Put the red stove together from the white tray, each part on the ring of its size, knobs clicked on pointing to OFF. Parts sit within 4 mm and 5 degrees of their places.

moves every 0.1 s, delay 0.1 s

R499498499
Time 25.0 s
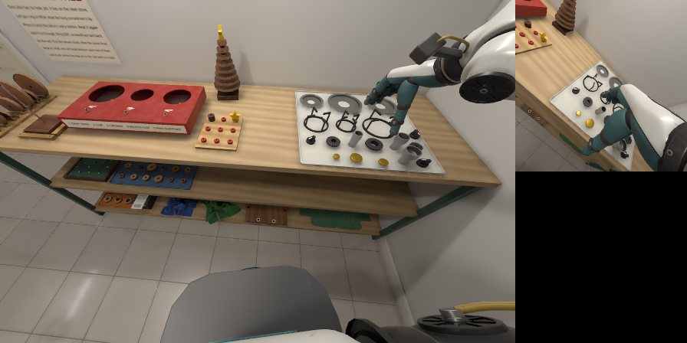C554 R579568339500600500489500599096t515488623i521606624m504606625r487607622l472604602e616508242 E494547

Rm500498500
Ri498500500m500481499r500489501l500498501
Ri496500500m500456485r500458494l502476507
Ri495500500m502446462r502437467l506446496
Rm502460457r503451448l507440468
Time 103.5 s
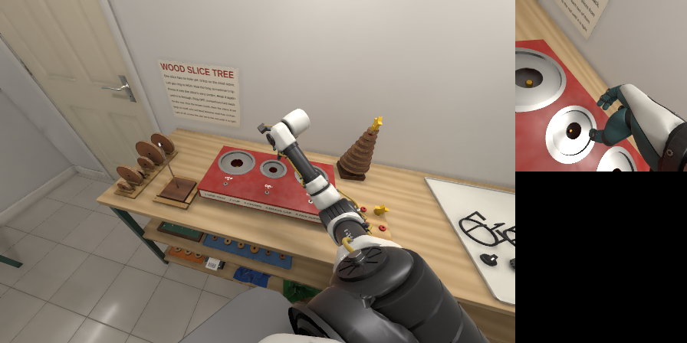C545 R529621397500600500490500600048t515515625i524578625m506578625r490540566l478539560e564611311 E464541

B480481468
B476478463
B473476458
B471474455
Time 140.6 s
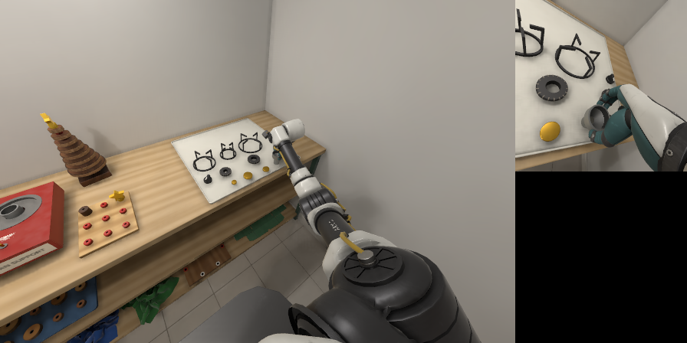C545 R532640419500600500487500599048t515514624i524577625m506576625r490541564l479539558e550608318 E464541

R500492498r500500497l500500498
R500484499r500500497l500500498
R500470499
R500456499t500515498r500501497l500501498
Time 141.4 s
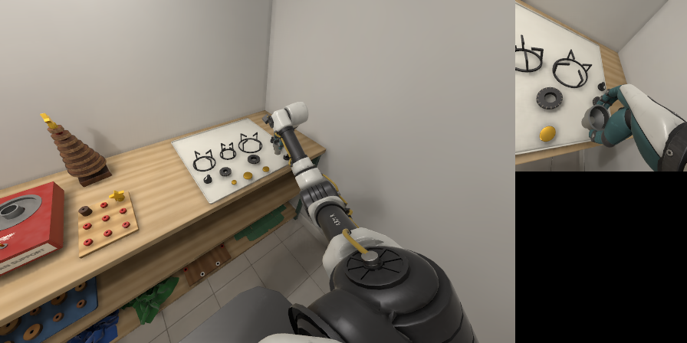C545 R531621419500600500487500599047t515514624i524576625m506576625r490541558l479540553e550603321 E464541

R453487479
R453494479500502500500
R465497484
R482498490
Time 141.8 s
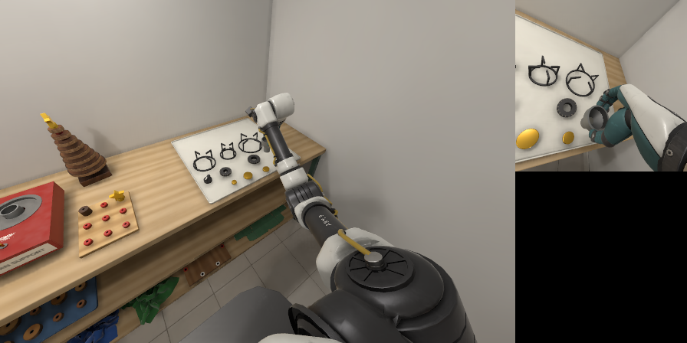C545 R516614412500600500489500599047t515514624i524576625m506576625r490542556l478541551e539605321 E464541

R495498496
hold
hold
hold
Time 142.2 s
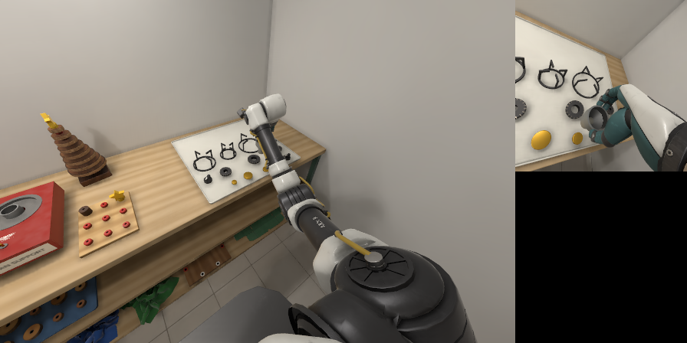C545 R511614410500600500490500600047t515514624i524576625m506576625r490542556l478541551e535606320 E464541

B502503505
B505508513
B510514523
B514520532
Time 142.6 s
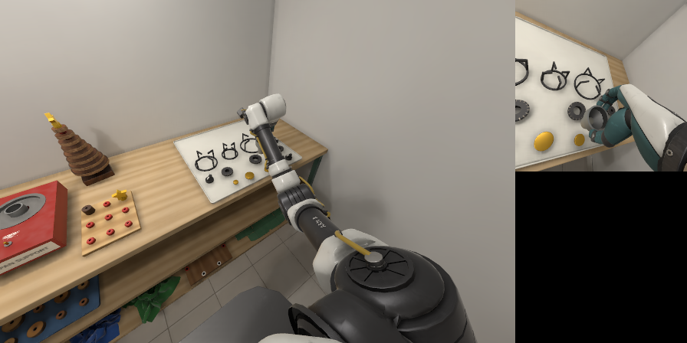C545 R510614410499600500490500599047t515514624i524576625m506576625r490542556l478541551e533606320 E464541

R497498499 B518526541
B520531549
B523536557
B526541564
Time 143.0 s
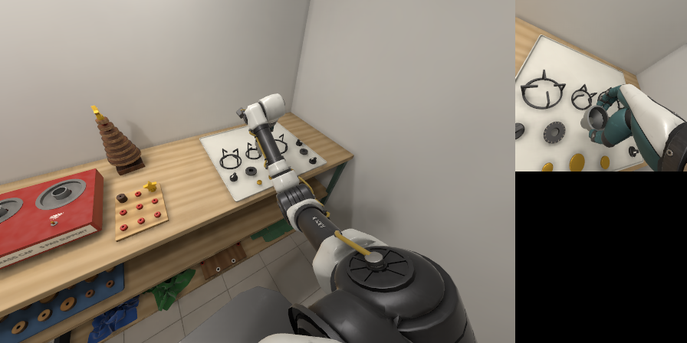C545 R510614410500600500490500599047t515514624i524576625m506576625r490542556l478541551e530606320 E464541

B528545570
B530548576
B531550579
B532553582
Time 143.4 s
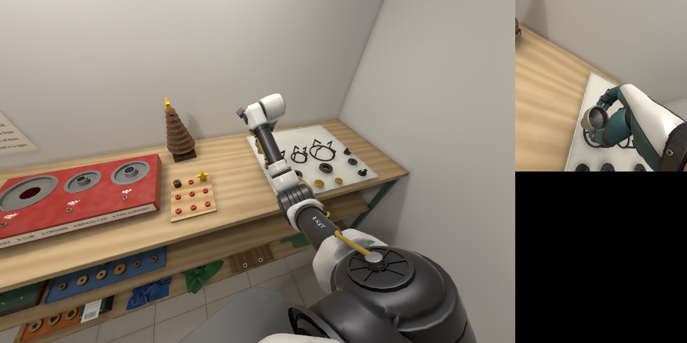C545 R510614410500600500490500599047t515514624i524576625m506576625r490542556l478541551e534606319 E464541

B532554584
B532554585
B533554586
B532553583
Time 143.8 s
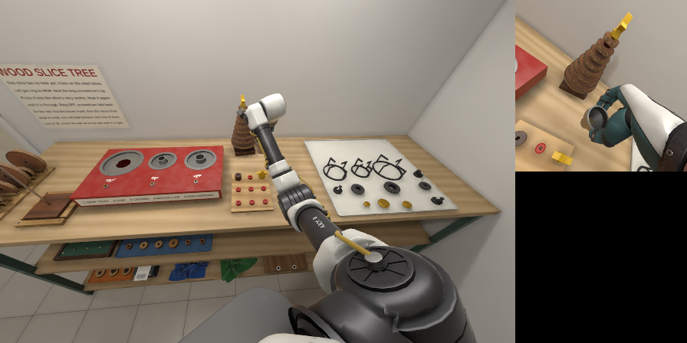C545 R511614409500600500490500599047t515514624i524576625m506576625r490542556l478541551e535606319 E464541

B532552581
B531550578
B529546573
B526543567
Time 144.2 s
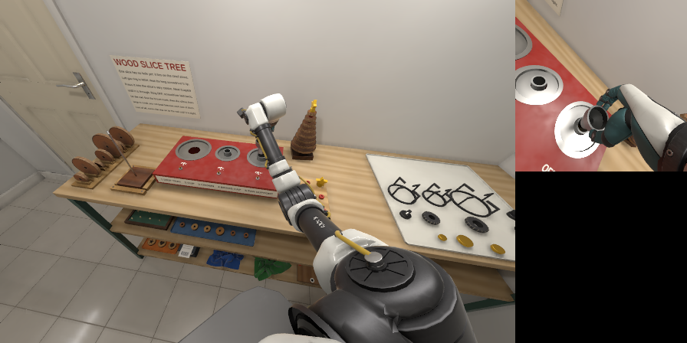C545 R511614410500600500490500599047t515514624i524576625m506576625r490542556l478541551e535606319 E464541

B524539561
B521533553
B518528546
B515523537
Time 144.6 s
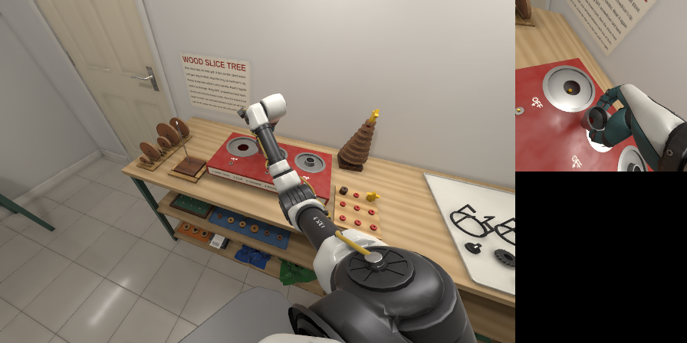C545 R512614410500600500490500599047t515514624i524576625m506576625r490542556l478541551e536606320 E464541

B512517527
B508511518
B503505509
hold
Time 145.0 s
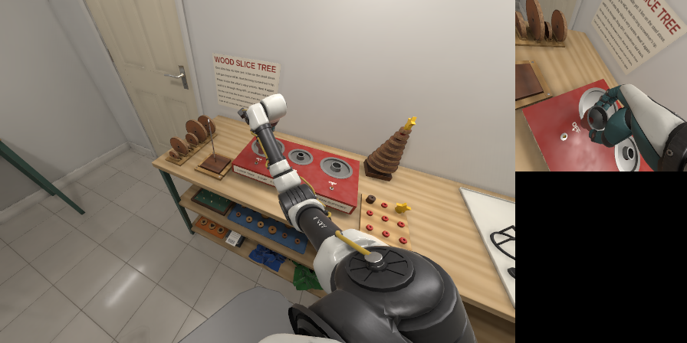C545 R512614410500600500490500599047t515514624i524576625m506576625r490542556l478541551e537606320 E464541

hold
hold
hold
hold
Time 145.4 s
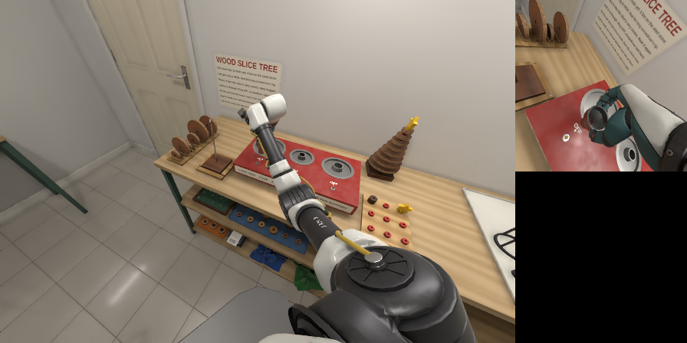C545 R511614410500600500490500600047t515514624i524576625m506576625r490542556l478541551e535606320 E464541

hold
hold
hold
hold
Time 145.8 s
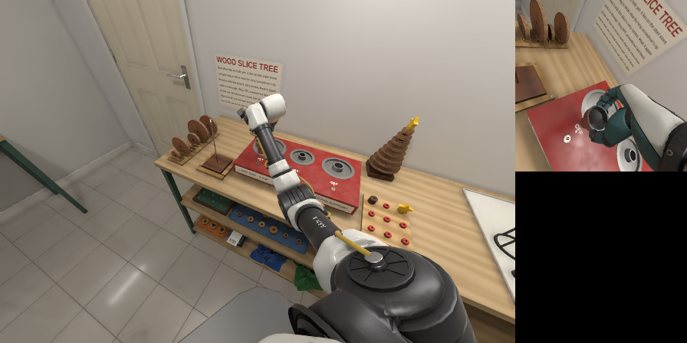C545 R511614410500600500490500599047t515514624i524576625m506576625r490542556l478541551e535606320 E464541

hold
R507498514
R515498530
R522497542500501500500
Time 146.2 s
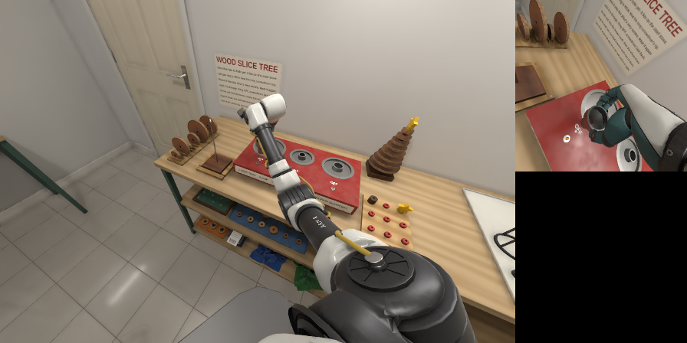C545 R511614411500600500490500599047t515514624i524576625m506576625r490542556l478541551e535605321 E464541

R522497540
R515497526
hold
hold
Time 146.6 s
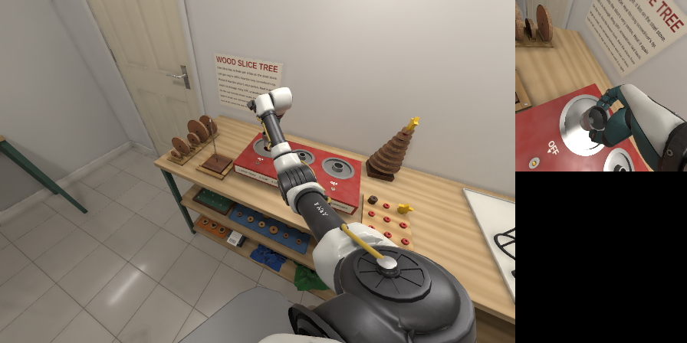C545 R519614426500600499491501600047t515514624i524576625m506576625r490542556l478541551e533593327 E464541

Rt502515498m500493499r500501499l500501500
hold
hold
R500498499
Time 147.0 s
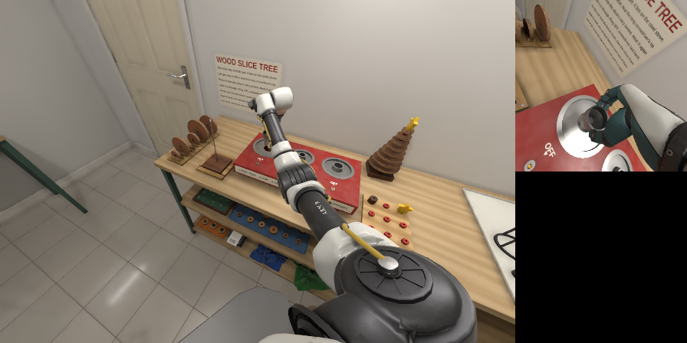C545 R519614426500600500491500600047t516514624i524576625m506576625r490543556l478542551e533593328 E464541

R500497500
hold
R500497499
hold
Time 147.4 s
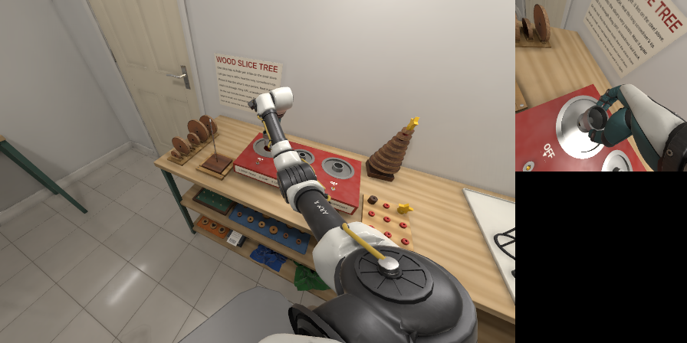C545 R519614427500600500491500600047t516514624i524576625m506576625r490543556l478542551e533593328 E464541

hold
R505509504
R510521510
R511534511t500515498
R508538508
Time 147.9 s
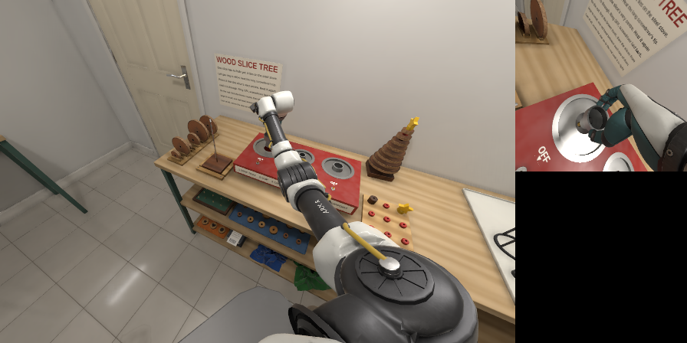C545 R522619430500600500491500600047t516514624i524576625m506576625r490543556l478542551e533592328 E464541

R503536502
R500527499
R499517498
R500510498
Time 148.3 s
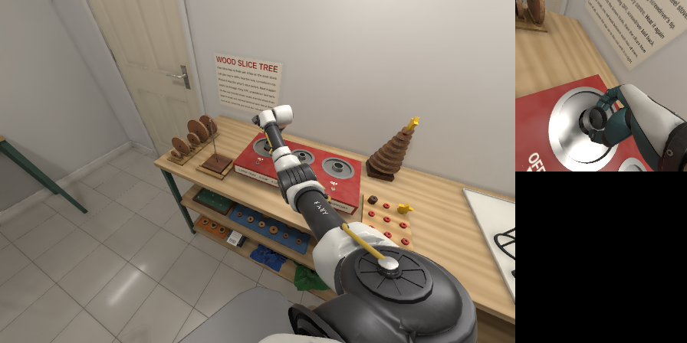C545 R523633431500600500491500600047t515514624i524576625m506576626r490543556l478542551e533593328 E464541

R500505498
hold
hold
hold
R501493498
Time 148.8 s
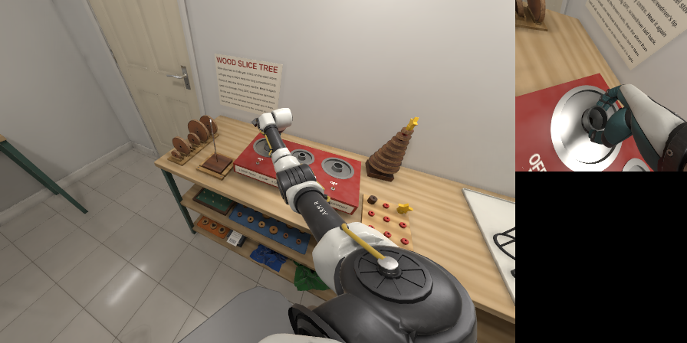C545 R523634432500600500491500600047t515513624i524576625m506575625r490543556l478542551e533593328 E464541

R501482498
R501470499
R500462498
R499471497
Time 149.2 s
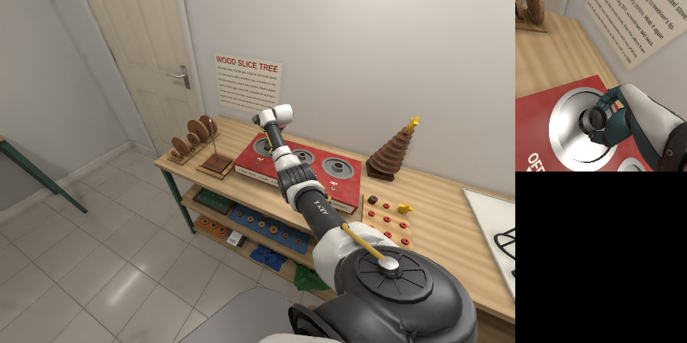C545 R523630431500600500491500600047t515514624i524576625m506575625r490543556l478542551e533592328 E464541

hold
hold
R500498499
hold
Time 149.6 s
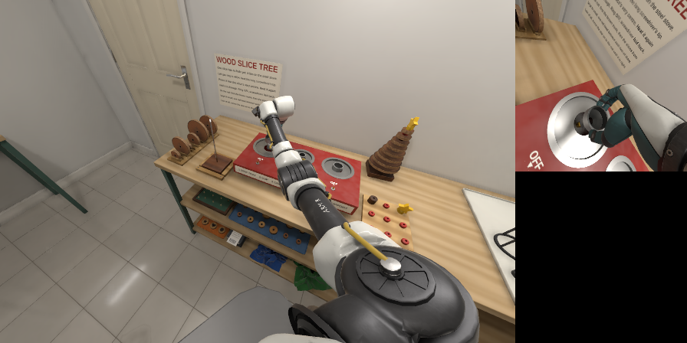C545 R523623431500600500491500600047t515514624i524576625m506575625r490543556l478542551e533591329 E464541

hold
R500508497504500499500
R499519497507500498500
R499527497506500498500
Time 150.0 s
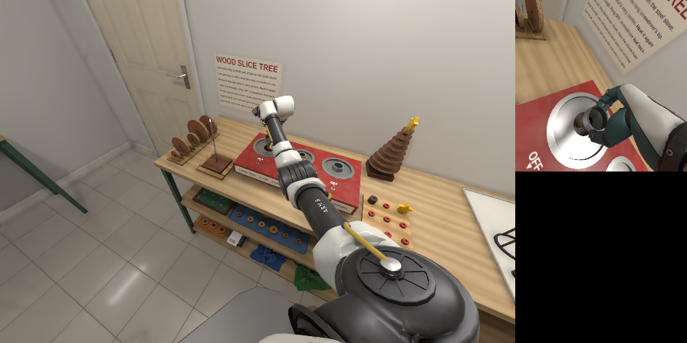C545 R523623431500600500491500600047t515514624i524576625m506575625r490543556l478542551e533592328 E464541

R500522498t499516498
R500516498
R500517497
hold
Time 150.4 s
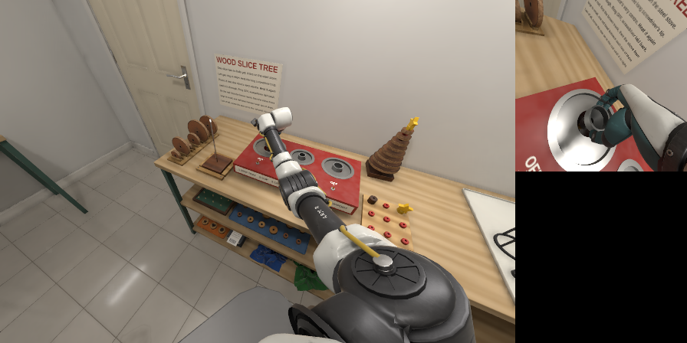C545 R523631432502600507491493599047t514514624i524576625m506576625r490543556l478542551e534598326 E464541

R500508497t503515498
hold
hold
hold
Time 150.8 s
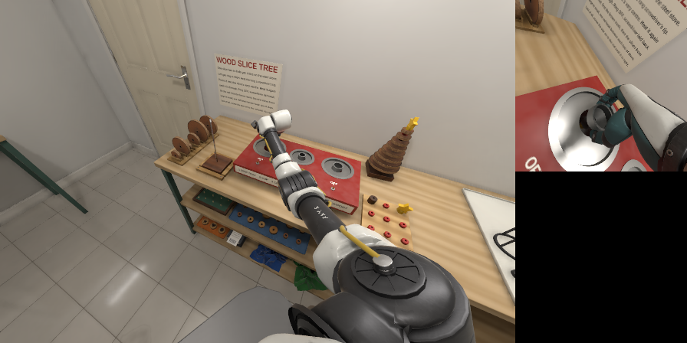C545 R523633432502600508491493599047t513514624i524576625m506576625r490543556l478542551e534598326 E464541

R500496497
R500486497
R500473497
R500463498
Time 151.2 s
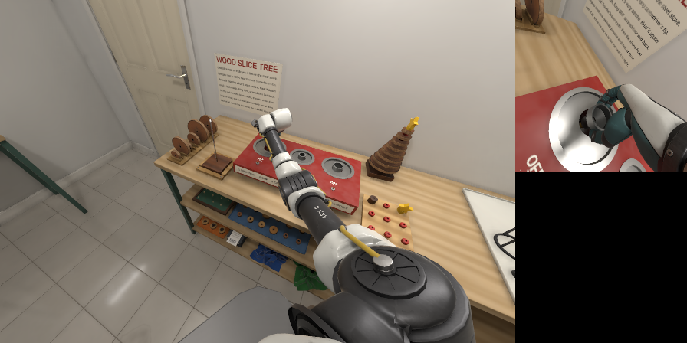C545 R523631431502600506491494599047t515514624i524576625m506576625r490543556l478542551e534598325 E464541

R500470497
hold
hold
hold
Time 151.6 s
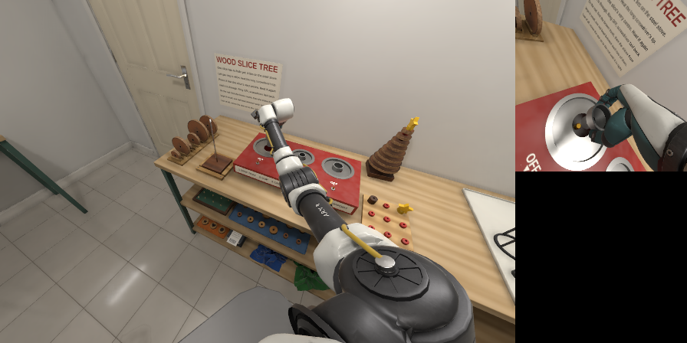C545 R523622431502600507491494599047t515514624i524576625m506576625r490543556l478542551e535595327 E464541

hold
R500486496
R501476491500500499500
R504476478501500499500
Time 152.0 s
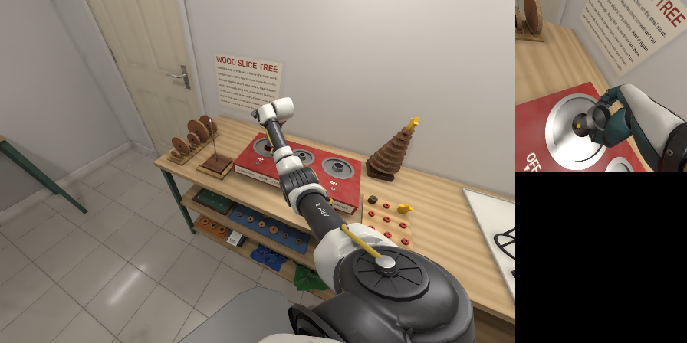C545 R523622431502600506491494599047t515514624i524576625m506576625r490543556l478542551e535595327 E464541

R506487463501500498500
R508495452
R510496445500500499500
R511498440500500499500
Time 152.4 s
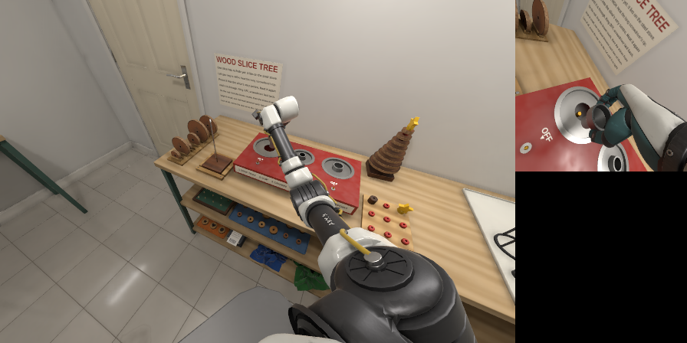C545 R525616420504600508491493599047t515514624i524576625m506576625r490543556l478542551e543604322 E464541

R511501438
R508506446
R505515465
R501520484
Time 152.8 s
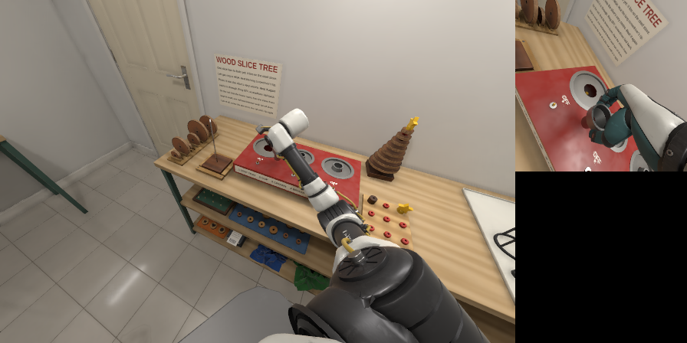C545 R529618397505600509490492599047t515514624i524576625m506576625r490543556l478542551e564612311 E464541

R499519496
R499512499
hold
hold
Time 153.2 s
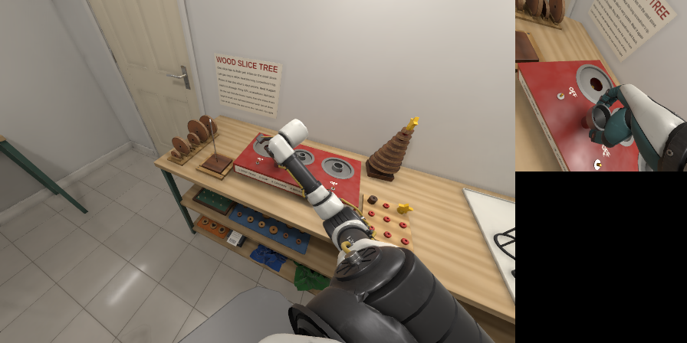C545 R529625395505600508491493599047t515514624i524576625m506576625r490543556l478542551e568614306 E464541

hold
R500498499t501509499i499495499m500495499
Rt500501500i500499500m500499500
Rt500498500i500502500m500502500
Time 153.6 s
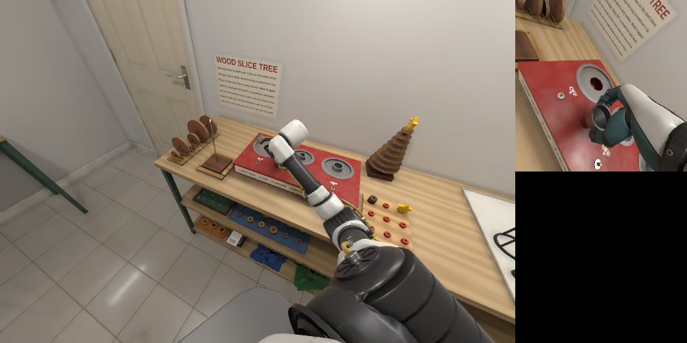C545 R530625395504600508490493599048t515514624i524576625m506576626r490543556l478542551e568614306 E464541

Rt500497500i500504500m500504500
Rt500493500i500509500m500510500r500499501l500499501
Rt500491500i500510500m500511500r500499502l500500503
Rt500495500r500500505l500499504
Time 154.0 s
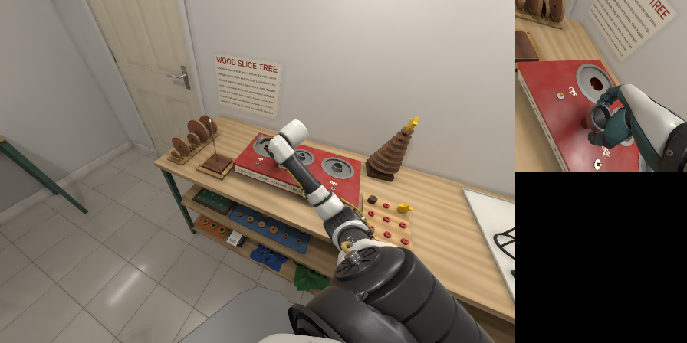C545 R530625395504600508490493599057t515510624i524581625m506581626r490542556l478542551e568614306 E464541

Rt500499500m501503500r500499504l501498506
R499495499r500498507
R499487499r500499505l501500502
R499479499500499500500r500500504l500500502
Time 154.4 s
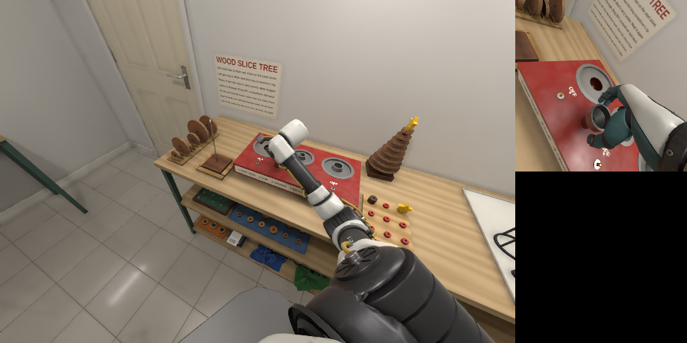C545 R529624395505600508491493599069t515505624i524588625m506589626r490540563l478540558e568614306 E464541

R500473498499497500500r500500502
R500475498498494501500
R501482499497490502500l501499501
R500490499496486502500
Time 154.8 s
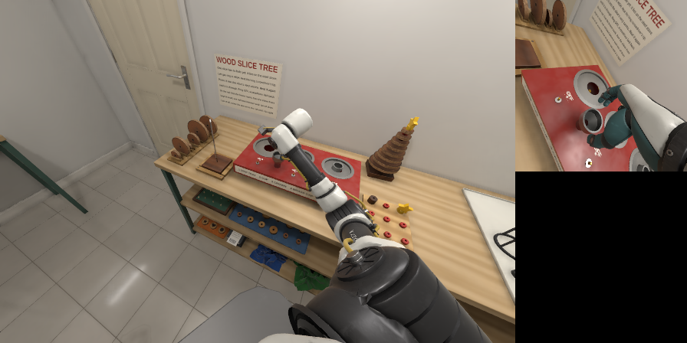C545 R530616395504600507487494599068t515505624i524588625m507589626r490540566l478540559e570610309 E464541

R500494499495484502500
R500495498495486502500
R500496498497492502500
hold
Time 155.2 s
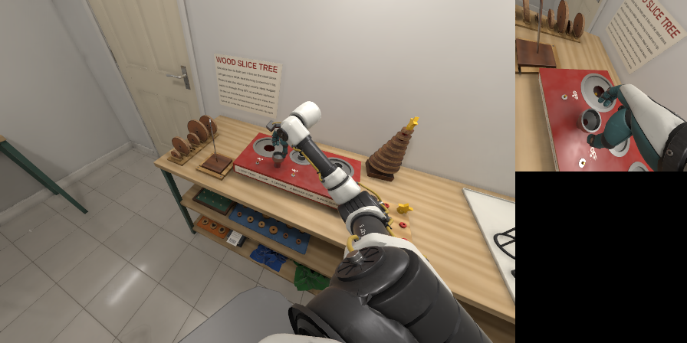C545 R529614395501600501469499595068t515505624i524588625m507589626r490540566l479539560e576603312 E464541

hold
hold
R500510499
R500521499
R500524499
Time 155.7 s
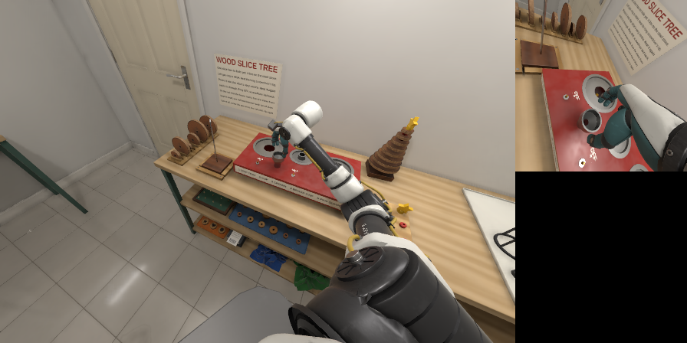C545 R529615395500600500466500594068t515505624i524588625m507589626r490540566l479539560e578602311 E464541

R499517499
R499508499
hold
hold
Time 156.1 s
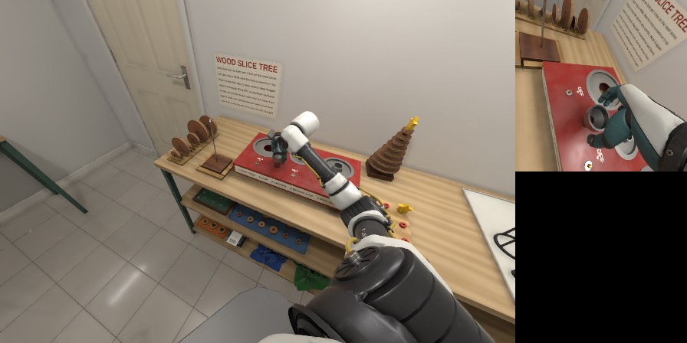C545 R529622395500600500467500594068t515505624i524588625m507589626r490540566l479539560e578605309 E464541

hold
Rt500506500i500495500m500495500
hold
Rt500506500i500495500m500495499
Rt500505500i500495500m500495500
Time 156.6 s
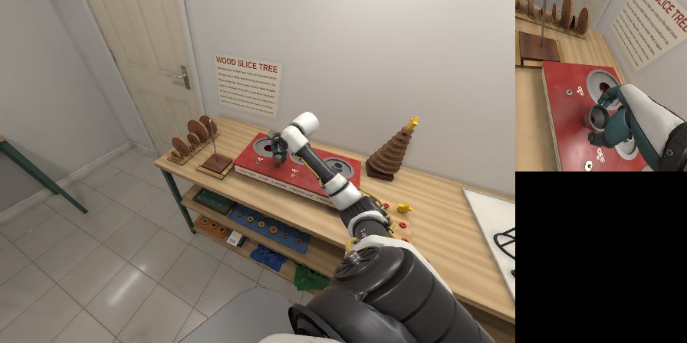C545 R529623395500600500467500594059t515510624i524584625m507584626r490540566l479539560e578605309 E464541

Rt500504500i500495500m500495500
Rt500504500i500495500m500495500
Rt500504500i500495500m500495500
Rt500499500i499500500m500495500
Rt500505500i500498500m500498500l500500499
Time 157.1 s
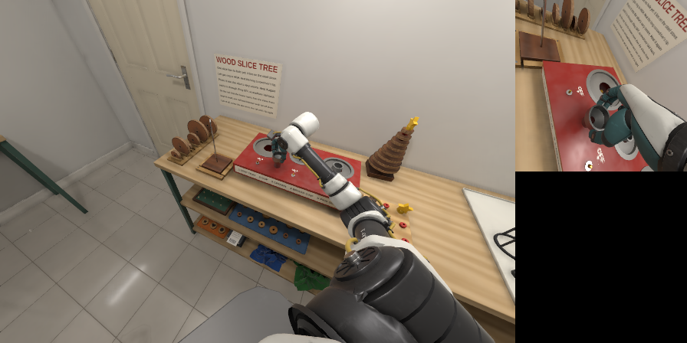C545 R529623395500600500467500594050t515514624i524578625m507578625r490540566l479539560e578605309 E464541

Rt501511499i500496500m500497499r500500497l500500498
Rt501517498i500493499m500495498l501500497
Rt501515498r500500497
Rt501515498i499491499m500492498r500500497l501501497
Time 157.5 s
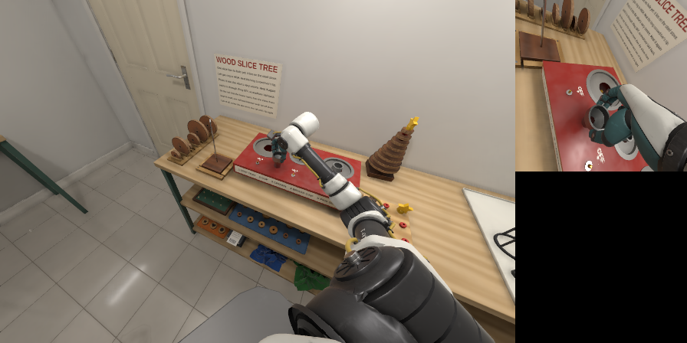C545 R529623395500600500467500594049t515514624i524578626m507578626r490540565l479539558e578605309 E464541

Rt501515498r500500497
R500493499r500500497l500500498
R500484499r500500497l500500498
R499469499
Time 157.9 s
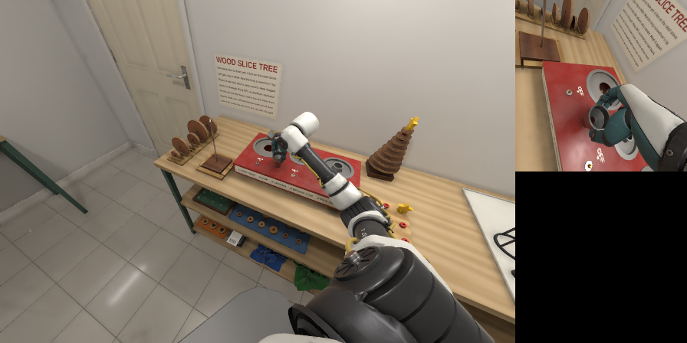C545 R529622395500600500467500594048t515515624i524577626m507577625r490540561l479540555e578605309 E464541

R499454498r500501498l500501498
R498451506500501500500
R496460520500504500500
R492481535500508500500r500501498l500501499
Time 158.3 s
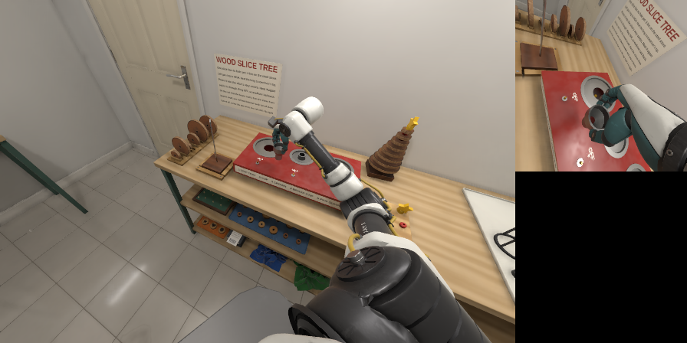C545 R529609395500600500467500594048t515515624i524577626m507577625r490541558l479540552e576600314 E464541

R489500545500511499500
R488514550500512499500
R489518551500512499500r499502499l500501499
R490518549501511499500
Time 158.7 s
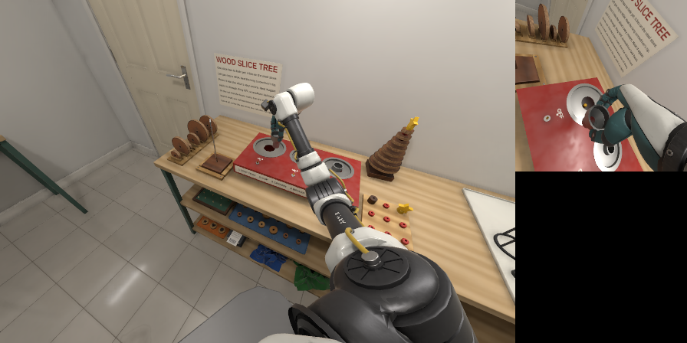C545 R526606411499600499479501598048t515515624i524577626m507577625r490541556l478541551e551601323 E464541

R491516544502509499500
R492513535502507499500
R496507519
R499502506
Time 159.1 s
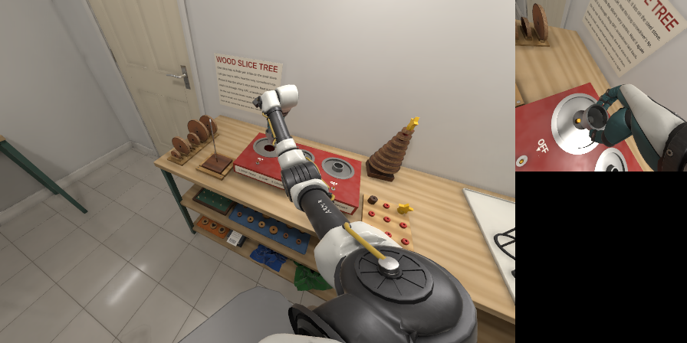C545 R523613428500600499490501600047t515515624i524577626m507576625r490543556l478542551e534590329 E464541

hold
hold
hold
Rt502516498m499495499
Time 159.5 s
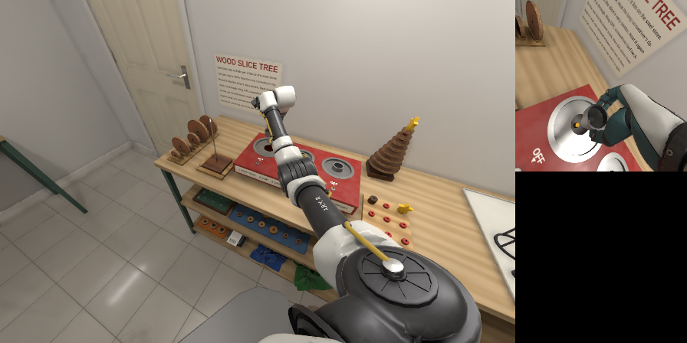C545 R522614430500600500492500600047t515515624i524577626m507576625r490543556l478542551e533589329 E464541

R500503499
R501514500
R502527500
R502537499
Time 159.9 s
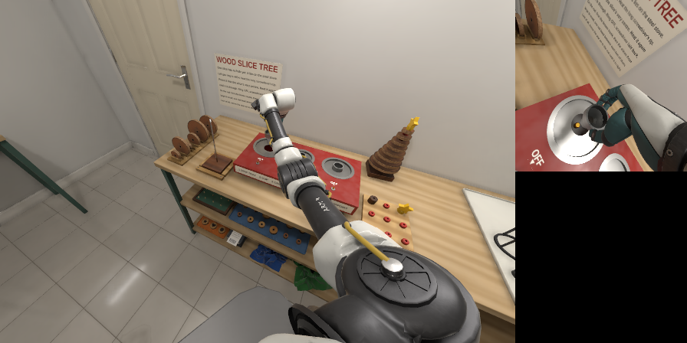C545 R523618431500600500492500600047t515515624i524578626m506576625r490543556l478542551e533590329 E464541

R501537499
R501531498
R500522498
R500514498
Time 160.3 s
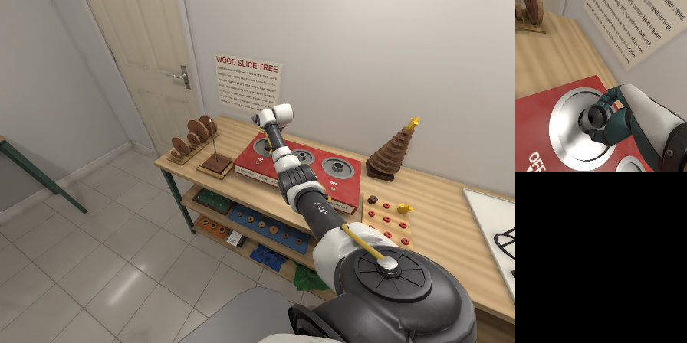C545 R523631431500600500492500600047t515515624i524578626m506576625r490543556l478542551e533594327 E464541

R500508498
hold
R500500498
hold
